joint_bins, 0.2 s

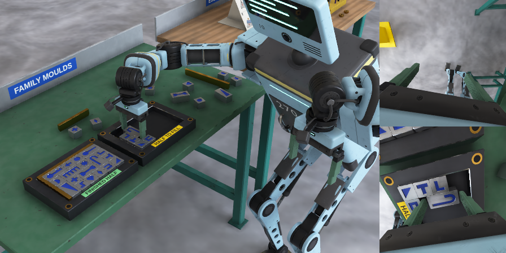R joints 111 53 -69 90 -97 101 21, 562 -350 54, 0 0 -100, 25 -97 0, 79. L joints 7 130 47 104 128 -94 40, 443 316 275, 0 0 -100, 0 -100 0, 110. Torso joints 327. Base. Camera 1199 830 997, -49 -66 -57, -80 60 0

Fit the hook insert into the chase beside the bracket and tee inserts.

127 130 132 124 136 126 123 182 128 128 128 128 128 128 128 255 128 128 128 128
